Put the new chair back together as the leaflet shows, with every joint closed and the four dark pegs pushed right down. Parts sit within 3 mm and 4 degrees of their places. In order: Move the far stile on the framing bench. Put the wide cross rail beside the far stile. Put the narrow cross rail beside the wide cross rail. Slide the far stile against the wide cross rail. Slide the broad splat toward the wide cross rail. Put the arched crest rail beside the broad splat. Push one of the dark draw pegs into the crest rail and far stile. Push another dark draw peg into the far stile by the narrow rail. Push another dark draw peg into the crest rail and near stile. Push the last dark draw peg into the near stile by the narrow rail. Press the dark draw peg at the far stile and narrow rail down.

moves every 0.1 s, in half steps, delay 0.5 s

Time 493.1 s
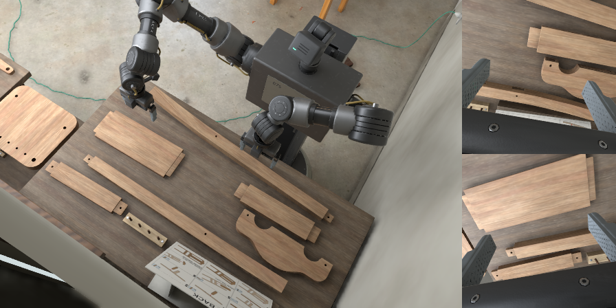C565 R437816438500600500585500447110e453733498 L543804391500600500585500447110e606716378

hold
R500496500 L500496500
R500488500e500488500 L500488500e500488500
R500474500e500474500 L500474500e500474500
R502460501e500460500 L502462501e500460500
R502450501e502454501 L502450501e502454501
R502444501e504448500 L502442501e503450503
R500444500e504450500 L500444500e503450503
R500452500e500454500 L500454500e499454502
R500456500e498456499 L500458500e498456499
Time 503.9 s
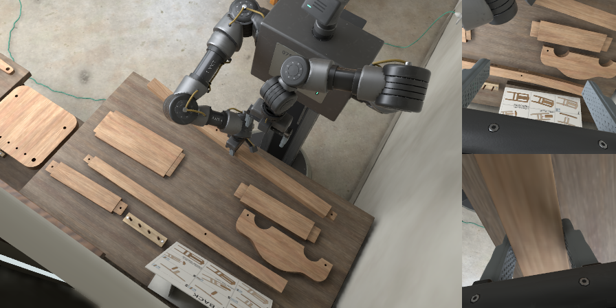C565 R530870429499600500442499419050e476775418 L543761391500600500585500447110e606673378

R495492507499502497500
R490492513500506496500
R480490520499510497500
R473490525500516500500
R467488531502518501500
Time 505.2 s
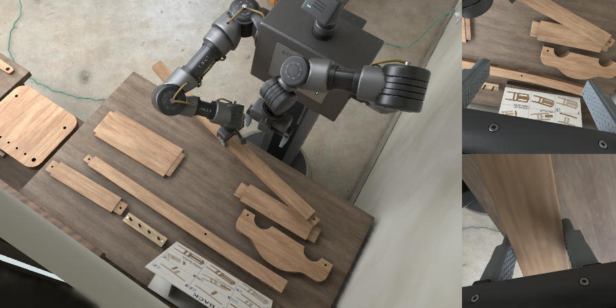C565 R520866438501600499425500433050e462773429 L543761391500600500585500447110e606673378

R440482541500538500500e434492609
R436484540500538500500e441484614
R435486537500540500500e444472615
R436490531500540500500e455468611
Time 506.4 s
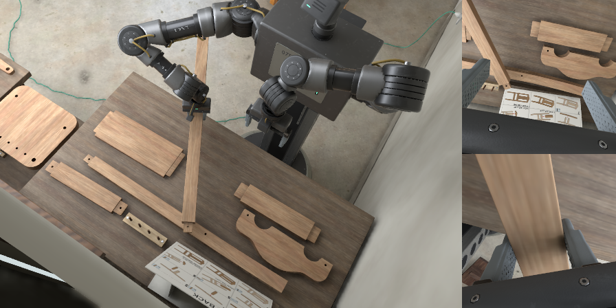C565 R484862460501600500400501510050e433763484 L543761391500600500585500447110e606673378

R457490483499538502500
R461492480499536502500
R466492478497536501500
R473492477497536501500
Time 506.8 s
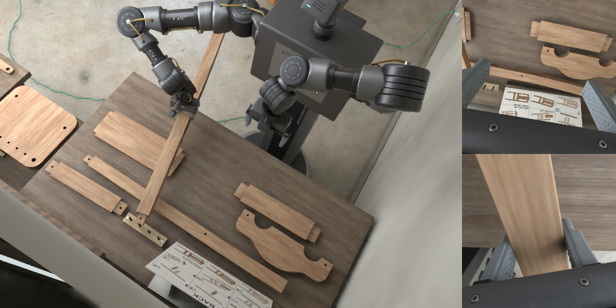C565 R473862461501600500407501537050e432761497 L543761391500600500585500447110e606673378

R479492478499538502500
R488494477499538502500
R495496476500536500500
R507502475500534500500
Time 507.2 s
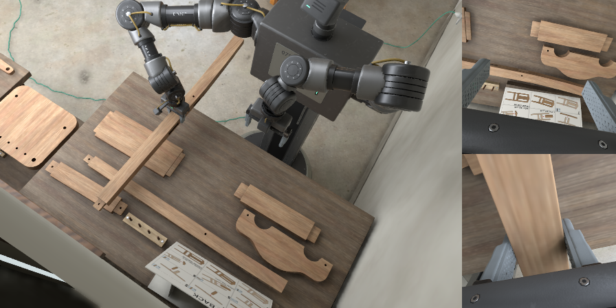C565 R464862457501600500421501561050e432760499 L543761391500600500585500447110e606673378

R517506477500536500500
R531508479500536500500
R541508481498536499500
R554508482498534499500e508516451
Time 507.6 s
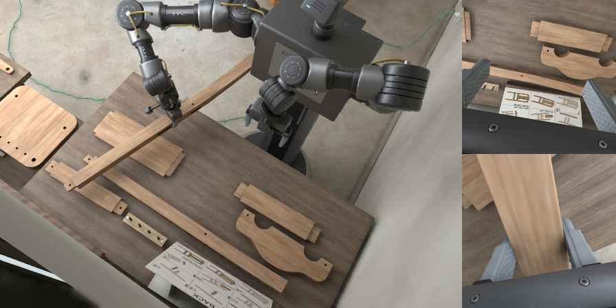C565 R460862453501600499441501581050e432760497 L542761391500600500585500447110e606673378

R565508487500534500500e513520442
R576508488500534500500e516526435
R584508489501536498500e519530432
R591508492501536498500e524536425
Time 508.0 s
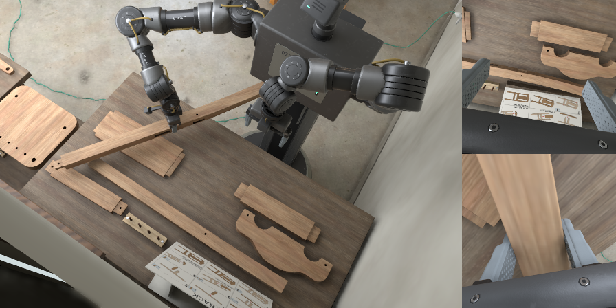C565 R464865449501600500466501594050e433763490 L542761391500600500585500447110e606673378

R596508495501534498500e532540418
R600508496500532500500e541542407
R604508498500532500500e552544398
R604508498500530500500e562542394
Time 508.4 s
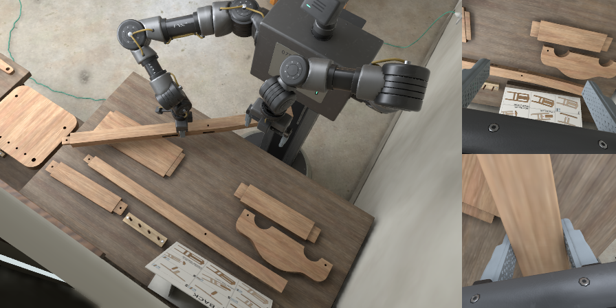C565 R476868446500600499492501600050e435769478 L543761391500600500585500447110e606673378

R603510500501526498500e575536389
R600512501500522500500e583538392
R598516502500520500500e590544404
R591518503500516500500e591544422
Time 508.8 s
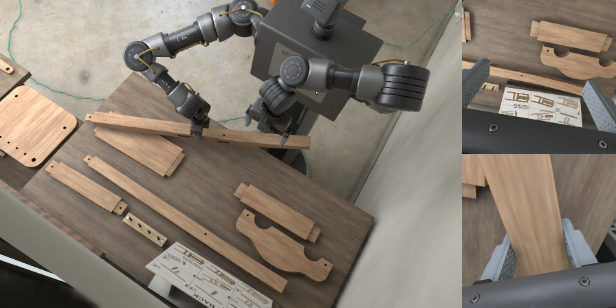C565 R495871445501600499520500598050e443777461 L543761391500600500585500447110e606673378

R584520502500514500500e587542436
R575520503500510500500e579538450
R567520501499510497500e571526457
R554518502499506497500e555520470
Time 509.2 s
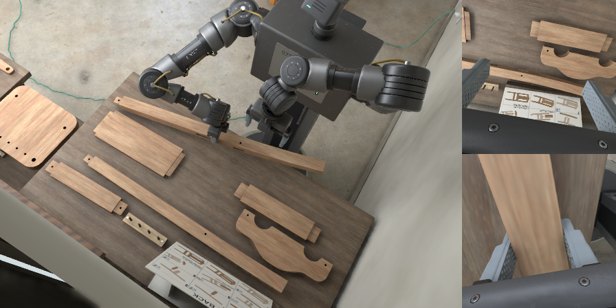C565 R514875444501600499539500592049e458786441 L543761391500600500585500447110e606673378

R539518500499506497500e538518484
R523516502499504497500e517516501
R511512500e502512510
R502506501e493506510
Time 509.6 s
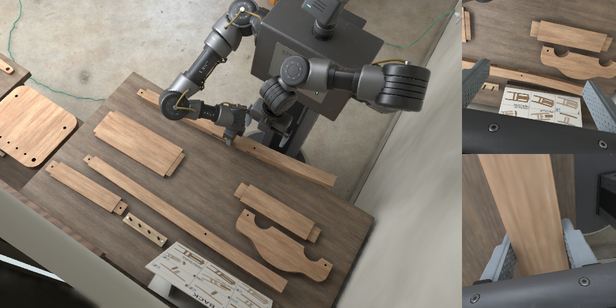C565 R530880445500600500548500588050e474794430 L543761391500600500585500447110e606673378

R500502500e493504510
Re496500505
hold
hold
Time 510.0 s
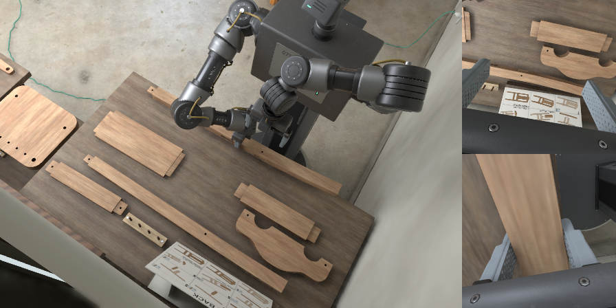C565 R537885445500600500551500586050e480798428 L543761391500600500585500447110e606673378

hold
R500494500500496500500
hold
hold
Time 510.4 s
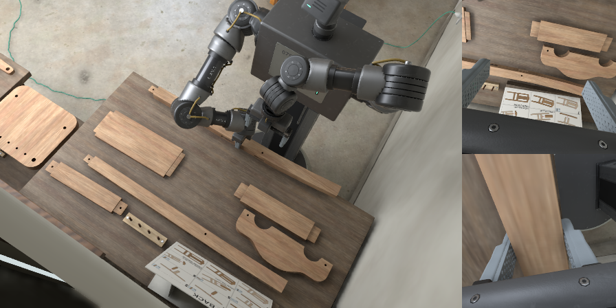C565 R537885445501600500551500586050e479799429 L543761391500600500585500447110e606673378

hold
R500494500498496499500
hold
hold
hold
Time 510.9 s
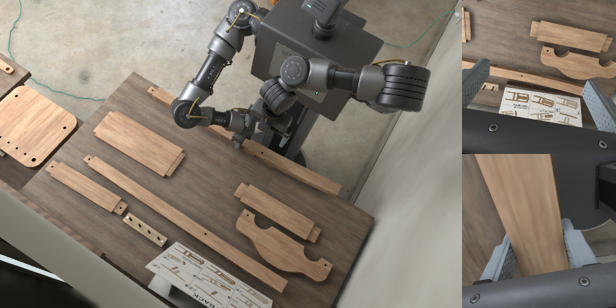C565 R536885445501600500550500587050e479799429 L543761391500600500585500447110e606673378

R502500501502502501526
hold
hold
hold
hold
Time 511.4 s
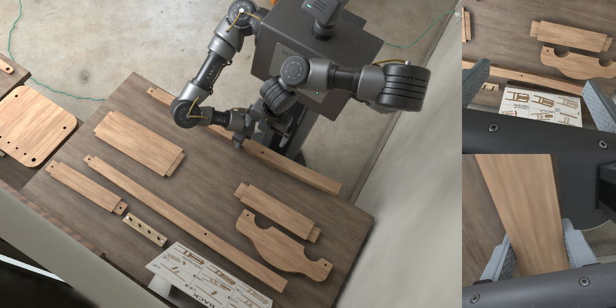C565 R536885445501600499549500587050e479799429 L543761391500600500585500447110e606673378

hold
R500496500500502500500
R500476500498508499500
R501452498498508499500e514454458
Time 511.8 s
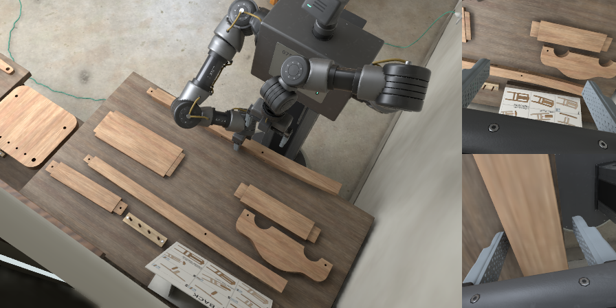C565 R537885445501600500550500587076e479799429 L543761391500600500585500447110e606673378

R503424493e532416429
R508410482502504501534e550386413
R520418459502516501500e548392427
R531438435502528501500e541410448
R541456418502534501500
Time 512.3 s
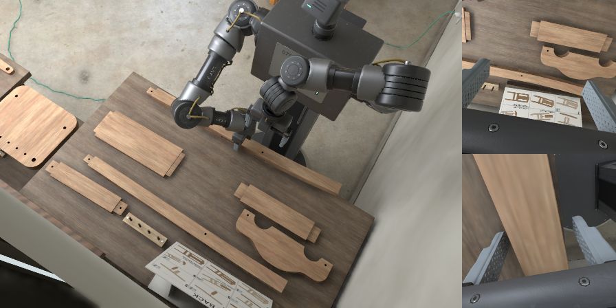C565 R537883445501600499552500585076e480795426 L543761391500600500585500447110e606673378

R544464410500536500500
R544468410500536500500
R543470414501532498500
R533478431501526498500
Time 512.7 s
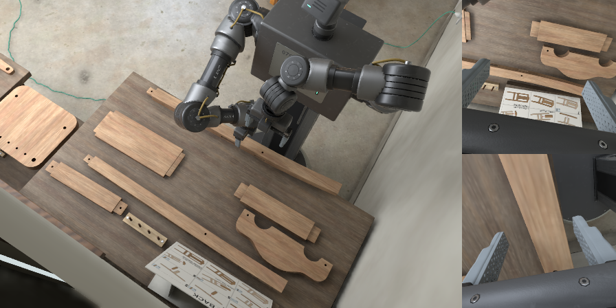C565 R539867439501600499558500581091e489776412 L543761391500600500585500447110e606673378

R523484453500518500500
R512492477
R504496491
hold
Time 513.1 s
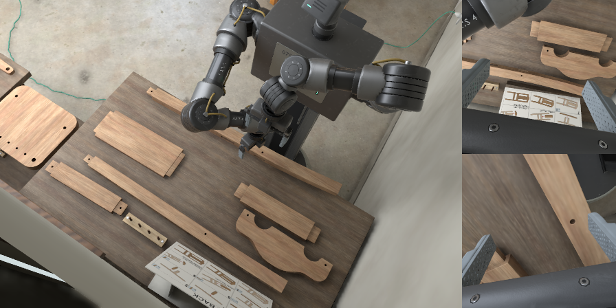C565 R547860422500600500576500565110e494766407 L543761391500600500585500447110e606673378

hold
hold
B503500504
B509500516
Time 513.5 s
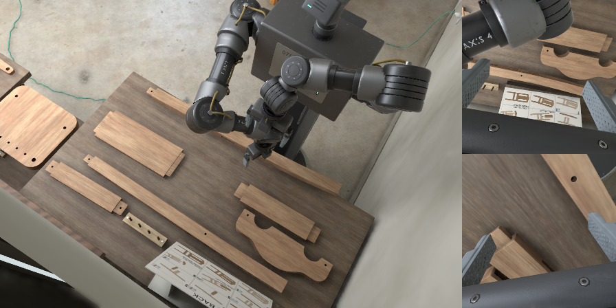C565 R551857414501600500583500556110e496764406 L543761391500600500585500447110e606673378

B518501532
B527501547
R501502492 B534502558
L502502490 B538502566
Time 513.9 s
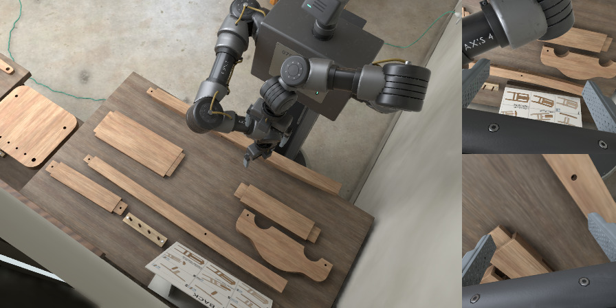C565 R551857413501600500582500557110e496764406 L543761391500600500585500447110e606673378

L504500495 B541503571
B541503571
B538502566
B534502558
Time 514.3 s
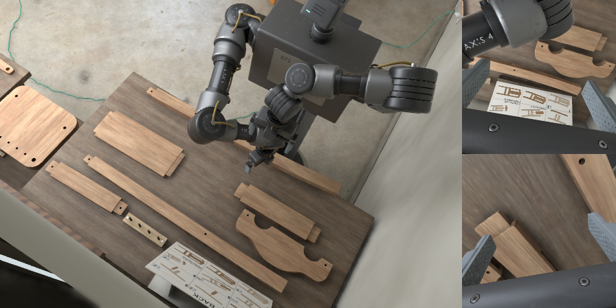C565 R554857402501600499576500565110e501764385 L548760379500600500590500456110e613673371

L498500504 B528502548
B520501533
L498498505 B510501516
R497498507 L494496508
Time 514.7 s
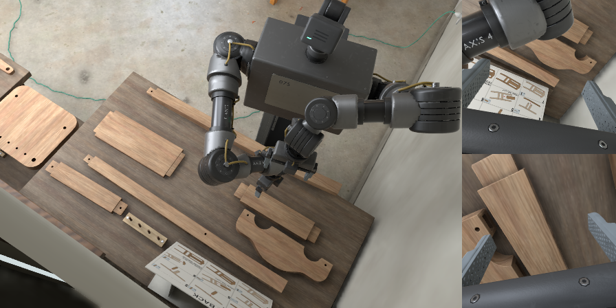C565 R562858380501600500561500580110e514764353 L561761356500600500597500476110e627673363

hold
L497498507
hold
hold
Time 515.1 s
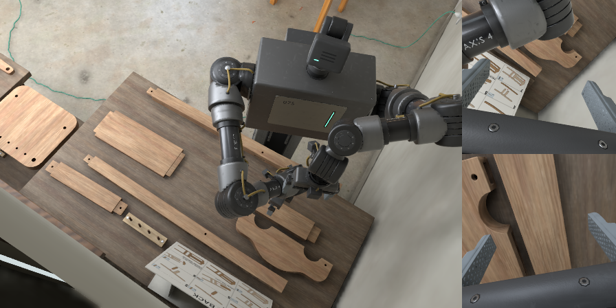C565 R570858367501600500550499587110e523764337 L572761343500600501599500488110e634673359

hold
hold
hold
hold
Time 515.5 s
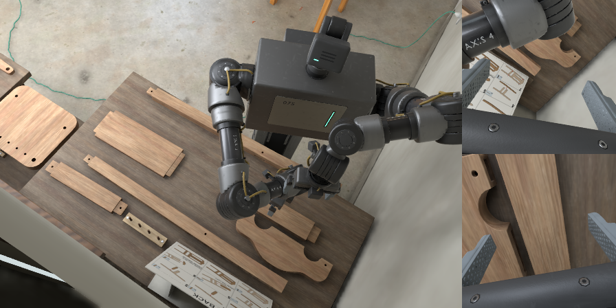C565 R569857369501600500550500587110e523764338 L571760345500600500599500488110e634673359

hold
R501504498500500500482 B500500500
R504520495
R507540494
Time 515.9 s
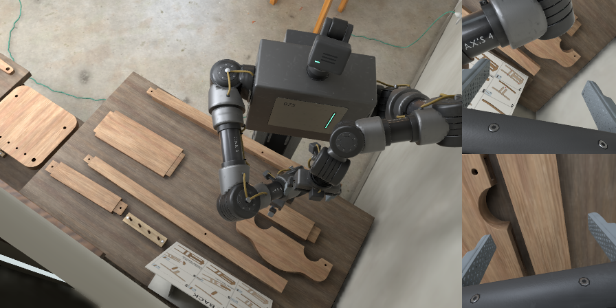C565 R570858368501600500550500587110e523764338 L572761344500600500599500488110e634673359

R510562493499502502500
R513576490
R512578492
R508570492
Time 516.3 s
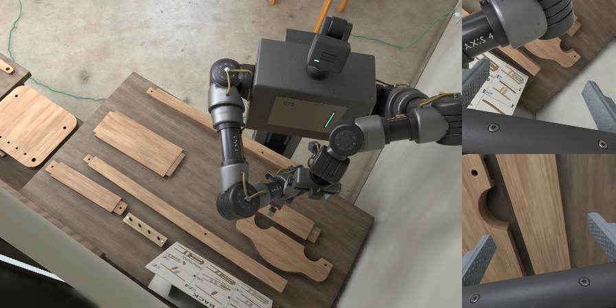C565 R570858368501600500550500587110e523765338 L572761344500600500599500488110e634673359

R504560495
R502554496
R500548500e490548517
R500540500e488544517
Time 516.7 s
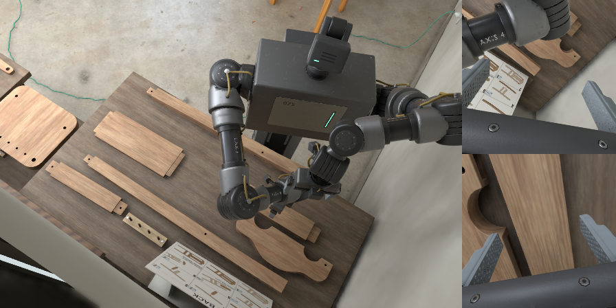C565 R572870366500600500551500586092e524776340 L572761344500600500599500488110e634673359

R500526500e492530512
hold
hold
R499498502500500500478
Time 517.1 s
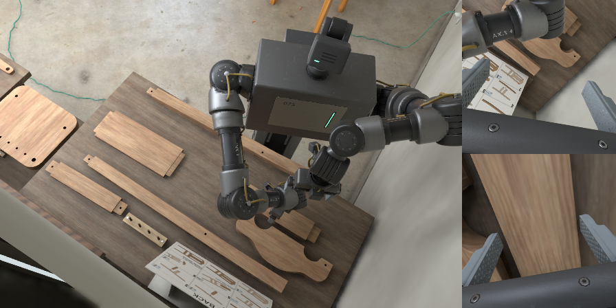C565 R572882365500600500551500586092e524785344 L572761344500600500599500488110e634673359

hold
R500500500
hold
R500496500
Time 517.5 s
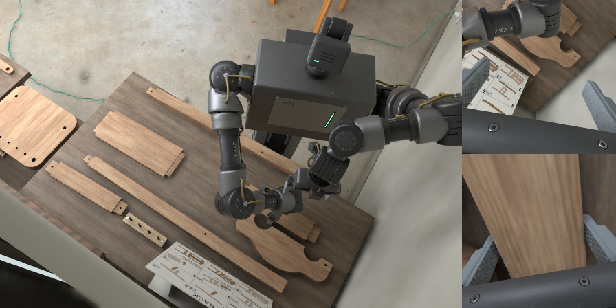C565 R572887365500600500551500586092e523789345 L572761344500600500599500488110e634673359

R500476500
R500450500
R494430504500498500500
R482428512500492500500
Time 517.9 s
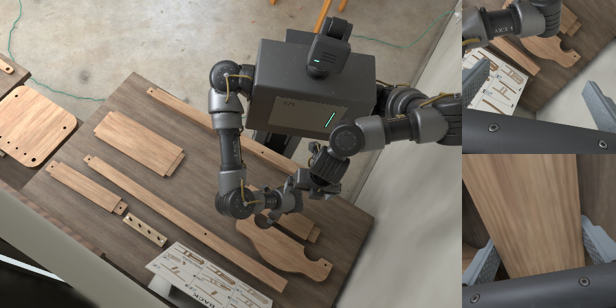C565 R572887366500600500551500586085e523789345 L572761344500600500599500488110e634673359

R458450521500478500500
R440476528500466500500
R426496535502460501500e451494496
R420500537502460501500e449494497
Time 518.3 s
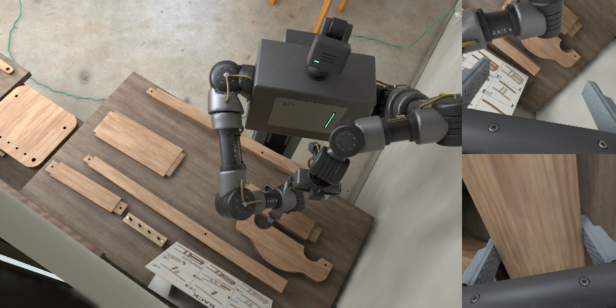C565 R572879366500600500550500586085e522784343 L572761344500600500599500488110e634673359

R419502539500460500500
R422500538500460500500
R421500539499460502500
R422500538501460503500
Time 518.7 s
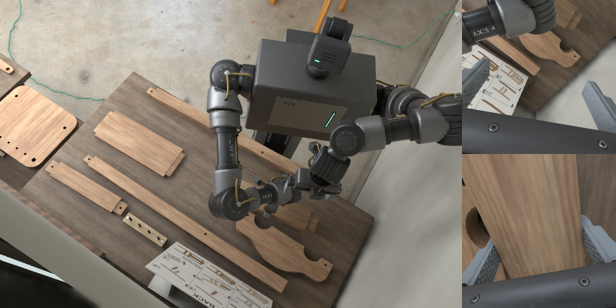C565 R562873371500600500532500595085e515780341 L572761344500600500599500488110e634673359

R422502538502460501500
R420502537500460500500
R421502539500462500500e428512520
R419502540500460500500e420512528
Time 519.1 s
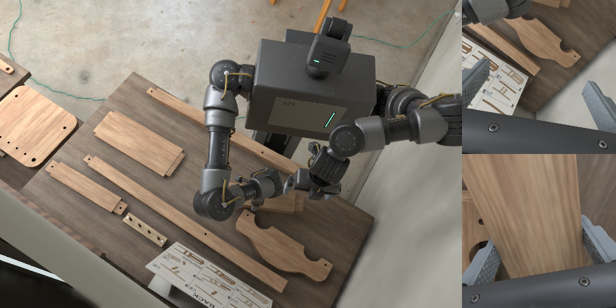C565 R546874378500600500505500600085e504781342 L572761344500600500599500488110e634673359

R421502539502460501500e404524545
R420502537500460500500e388526560
R420502537500462500500
R423500536500462500500
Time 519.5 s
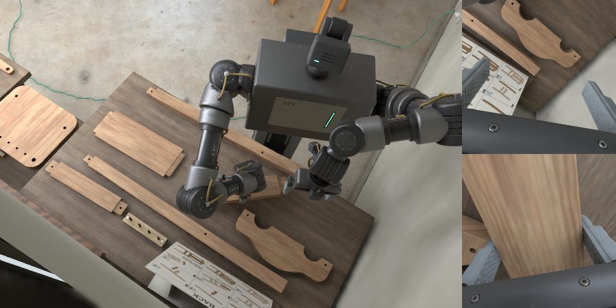C565 R531875386500600500477500597085e490784345 L571761344500600500599500488110e634673359

R436500531499468502500
R455498524500478500500
R476498514500488500500e450504543
Re473506525
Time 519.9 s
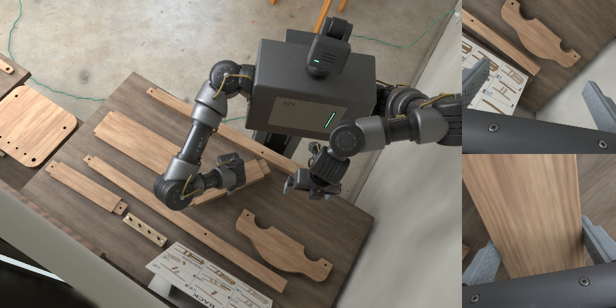C565 R516876393500600500451500587085e469788355 L572761344500600500599500488110e634673359

hold
hold
R500496500
R503508499
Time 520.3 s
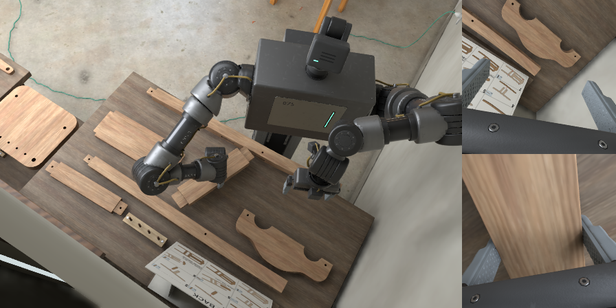C565 R506876398500600500437500577085e454789367 L571761344500600500599500488110e634673359

R503528497
R506544496500502500500
R504550495500504500500
R497538497501500498500
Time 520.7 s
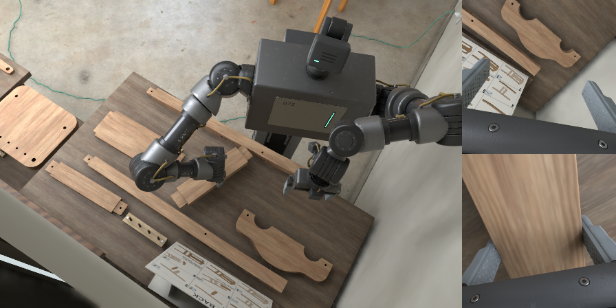C565 R506876398500600500436500577085e453789368 L572761344500600500599500488110e634673359

R483518499501492498500
R471502500498484499500e459482534
R464498502500480500500e460478530
R469498501500482500500e471482526
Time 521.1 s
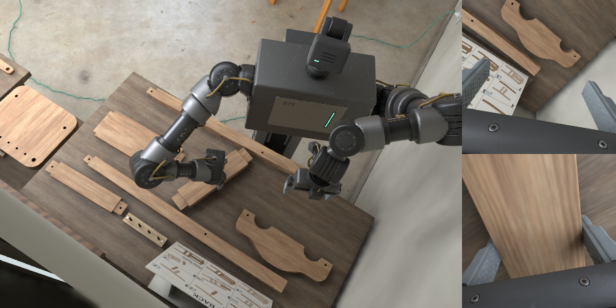C565 R507884397499600500437499578085e451794373 L571761344500600500599500488110e634673359

R483498499500488500500e483490514
R491498500500492500500e491494509
R489498504500490500500e492494512
R486498507499484502500
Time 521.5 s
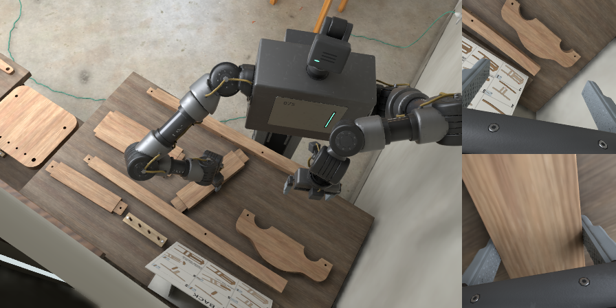C565 R502887397500600500430500572085e444792380 L572761344500600500599500488110e634673359

R483498508500482500500
R480498506500482500500
R476498505500484500500
R474498499499484502500
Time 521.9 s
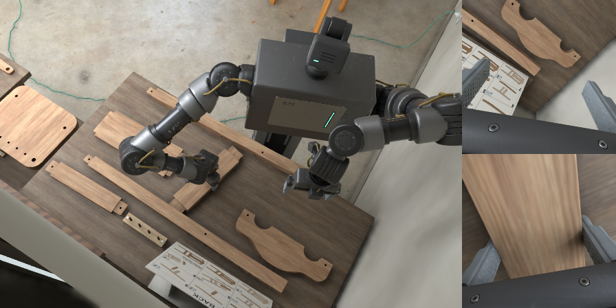C565 R499887398500600501426500567085e441791383 L571761344500600500599500488110e634673359

R474498495499486502500
R475498491500490500500
R478498486500494500500
R482500486
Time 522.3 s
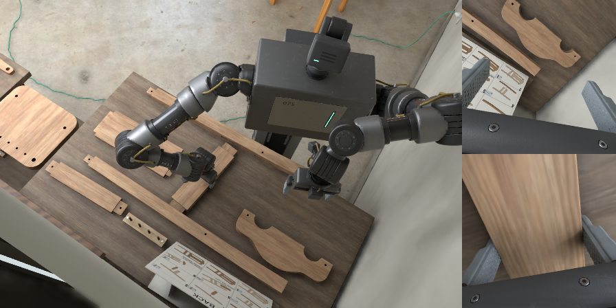C565 R495887399500600501419500559085e437789388 L571761344500600500599500488110e634673359

R487500485499498502500
R490500487
R493500490
hold
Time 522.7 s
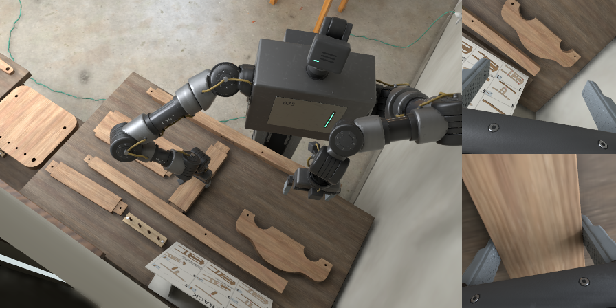C565 R491887398500600501415500553085e433786392 L571761344500600500599500488110e634673359

hold
hold
R500498500500500500500
hold
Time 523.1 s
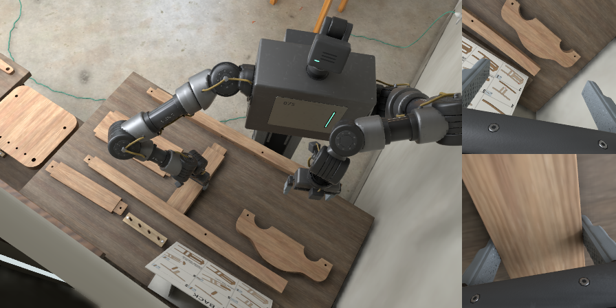C565 R489887396500600501415500552085e432784392 L572761344500600500599500488110e634673359

hold
hold
hold
hold
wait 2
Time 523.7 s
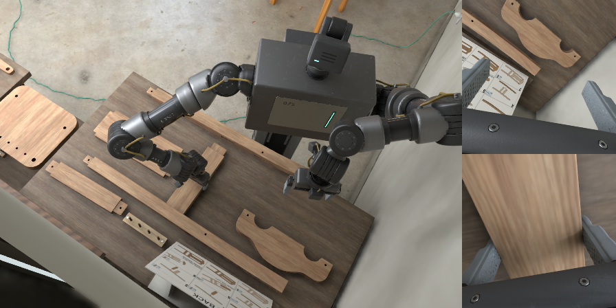C565 R489887396500600501415500552085e432784393 L572761344500600500599500488110e634673359

R500498500500500500514
R500500500
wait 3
R500484500
R499458497499500502497
R487436494499506502500
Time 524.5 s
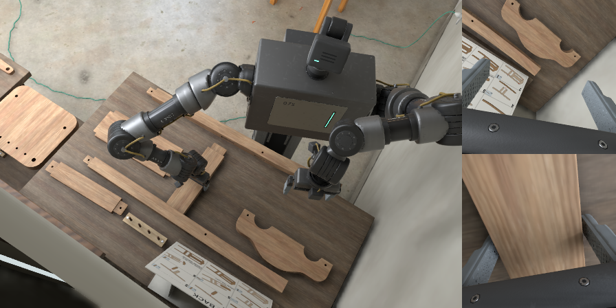C565 R489887396500600501415500552099e432784393 L572761344500600500599500488110e634673359

R469426495500512500500
R443436495500522500500
R417456494500532500500
R400476493500540500500
R394482492500542500500
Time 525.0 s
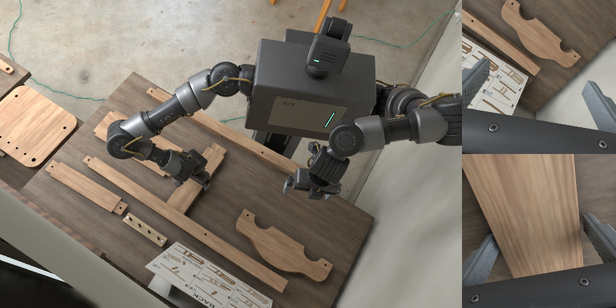C565 R488882395500600500415500552099e431780392 L571761344500600500599500488110e634673359

R396484489500542500500
R396482489500540500500
R396482489500542500500
R395482491499542502500
